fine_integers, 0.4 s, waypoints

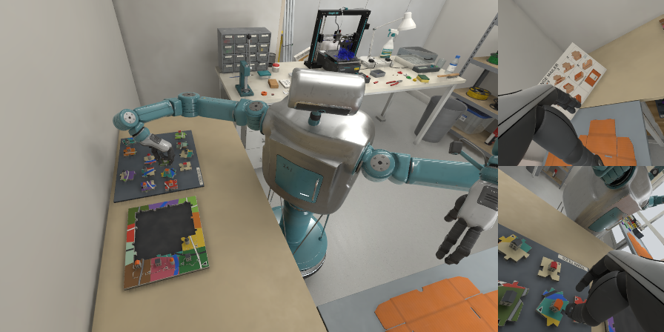R 427 -473 887, 1 0 -100, -50 87 0, 13, tips 15 27 124, 15 67 125, 6 43 74. L 360 421 1127, 0 0 -100, -100 0 0, 96, tips 15 12 123, 21 -106 124, 4 -106 125. Base. Camera 863 223 1578, -62 -40 -68, -58 81 5
42716,-47259,88656,-8082,30286,17,1255,1479,2735,12412,1511,6675,12543,586,4305,7387,35968,42134,112677,22206,-22218,13,9600,1514,1197,12310,2121,-10566,12424,412,-10620,12530,0,0,0

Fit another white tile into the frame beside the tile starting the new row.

42528,-47846,83571,-8167,30295,-26,1271,1492,2723,12415,1449,6652,12533,572,4316,7411,35999,42130,112671,22204,-22218,4,9600,1514,1197,12310,2121,-10566,12424,412,-10620,12530,-9,-5,-1
